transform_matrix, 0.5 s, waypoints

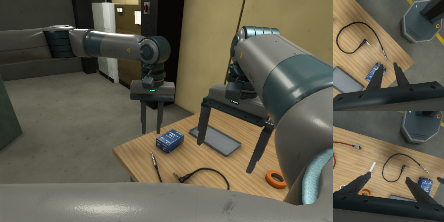R 631 -400 963, 0 0 -100, 0 100 0, 128. L 608 -153 919, -1 1 -100, -71 70 1, 37. Camera 258 -512 1264, 67 57 -48, 67 -74 7
right matrix: -1.000 0.001 -0.002 0.631 0.001 1.000 0.002 -0.400 0.002 0.002 -1.000 0.963; gripper: 0.128
left matrix: -0.702 -0.712 -0.006 0.608 -0.712 0.702 0.005 -0.153 0.000 0.008 -1.000 0.919; gripper: 0.037

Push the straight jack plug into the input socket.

right matrix: -1.000 0.001 -0.001 0.631 0.001 1.000 0.001 -0.399 0.001 0.001 -1.000 0.963
left matrix: -0.523 -0.853 0.002 0.589 -0.853 0.523 0.002 -0.195 -0.003 -0.001 -1.000 0.856
